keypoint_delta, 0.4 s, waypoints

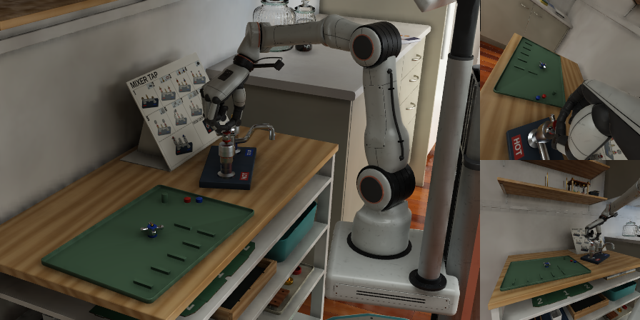R -34 699 1810, 0 100 0, -80 0 -60, 0, tips 24 58 152, 27 73 153, 9 62 101, -14 57 90, -30 56 81. Base. Camera 857, 1 40 92, 100 -1 0

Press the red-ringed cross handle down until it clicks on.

R501519499505500503498501498t500498503i499501504m499500504r500500503l500499504
